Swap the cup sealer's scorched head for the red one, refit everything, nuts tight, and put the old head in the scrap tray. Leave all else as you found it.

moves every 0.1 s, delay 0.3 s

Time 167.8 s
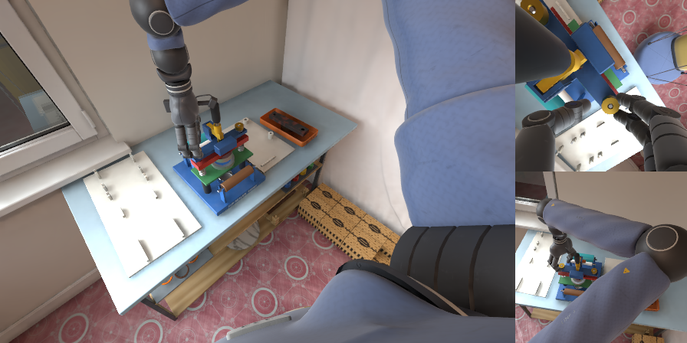C549 R451617381501600500504500400039t500472676i515536680m485530678e553493388

R522498488i500499500
R528499497t500501500
R528500505t500507499i500501500e526502499
R517499511t500509498
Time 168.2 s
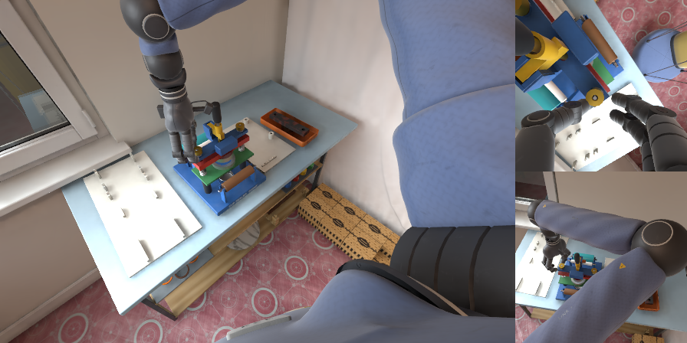C549 R451617374500600501504501400033t500471676i515526678m485526678e552492388

R503499509500498499500t500504499
R494500503500495499500t500501500
R488499500500491500500t500499500
R486498500500488500500
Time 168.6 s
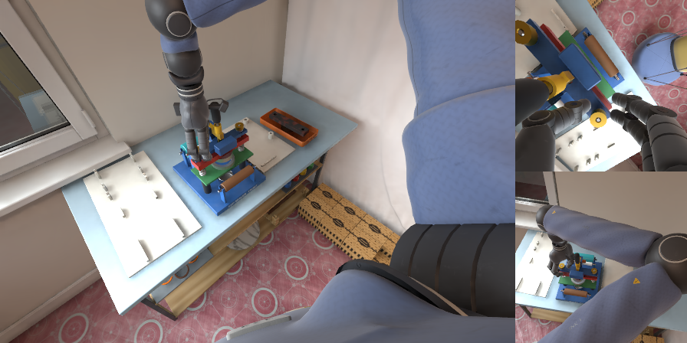C549 R460617377499600500504500400032t500472676i515527678m485526678e561492388

R488498499500489500500t500499500
R492499498500492500500
R496499499
hold
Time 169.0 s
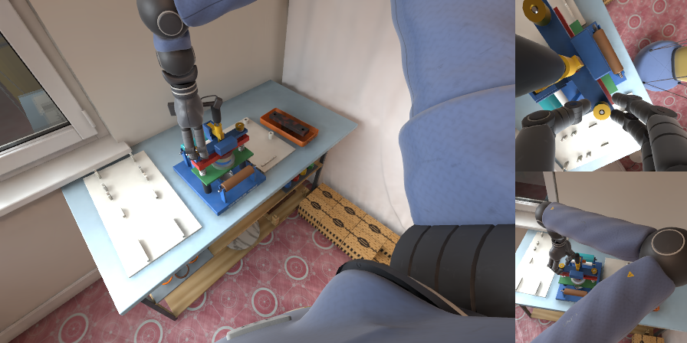C549 R456617378500600500518500402033t500472676i515527678m485527678e557492388

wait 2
Rt500504500i500496500m500496500
hold
Rt500504500i500496500m500496500
Rt500504500i500496500m500496500
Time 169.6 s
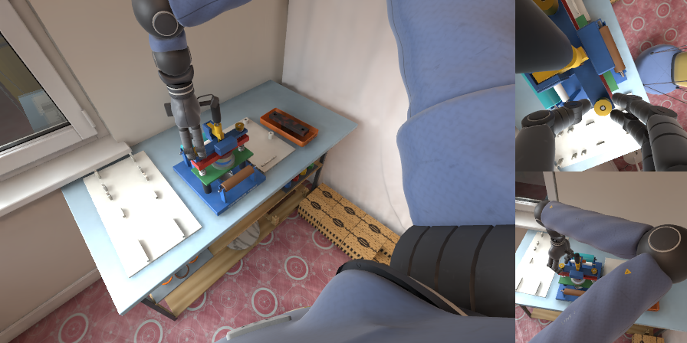C549 R454617378500600500523500403033t500472676i515527678m485527678e555492388

Rt500504500i500496500m500496500
Rt500504500i500496500m500501500
Rt500499500i500501500m500499500
Rt500510496i500492497m500490497
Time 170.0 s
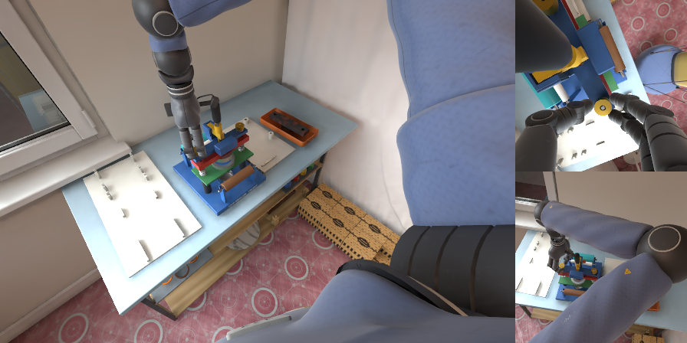C549 R454617378500600500523500403024t500476676i515522678m485523678e555492388

Rt500519492i500485494m500482494
Rt500521491i500484494m500482493
Ri500485494
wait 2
R500498499501503500500i500485495m500483494
R500498499501506500500
R500498499500509500500t500521491i500484494m500482493
R500498499500511500500t500524489i500482493m500479492e501502501
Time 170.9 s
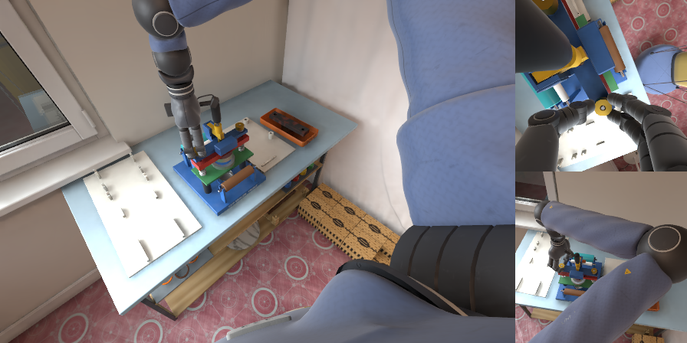C549 R454617378500600500523500403018t500480676i515519677m485521678e555492388

R500498499500514500500t500527487i500480492m500477491
R500498498500515500500t500528486i500479491m500475490
R500498498500512500500m500476490
R500498498500508500500
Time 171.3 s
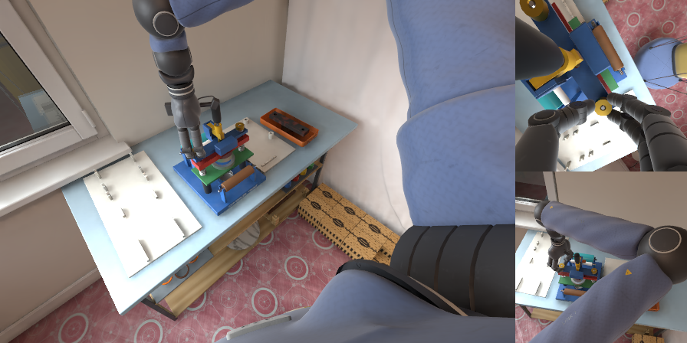C549 R454617378500600500511500401017t500480676i515519677m485521678e556493388

R500498498500506500500
R500498498500506500500
R500498498501506499500
R499498498501506499500
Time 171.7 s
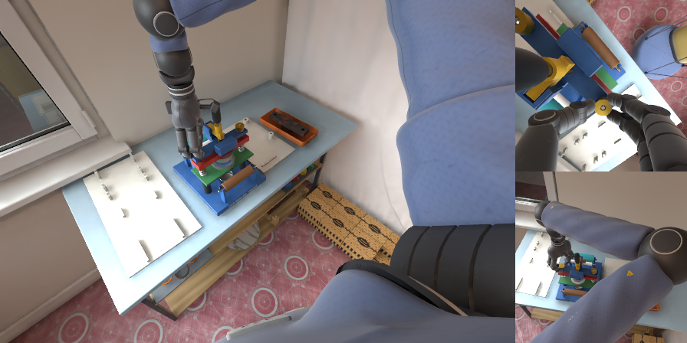C549 R454618378500600500495500400017t500480675i515518677m485520678e556494388

R499498499500506500500
R499498499500506500500
R499498499500506500500
R498498499500506500500i500482492m500475489e501500500
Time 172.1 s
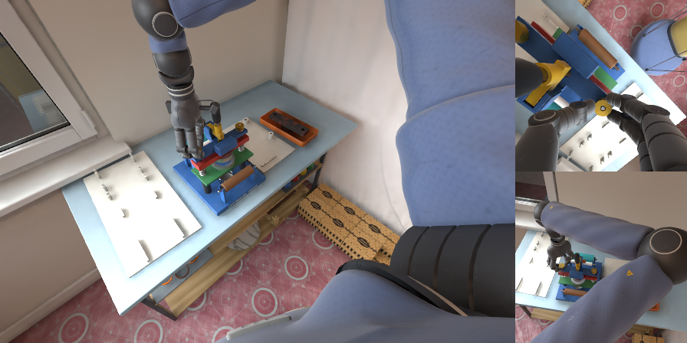C549 R455618378500600500487500401016t500480675i515517677m485520678e555494389

R498498499500506500500
R498498499500507500500
R498498499500510500500
R498498499501513500500
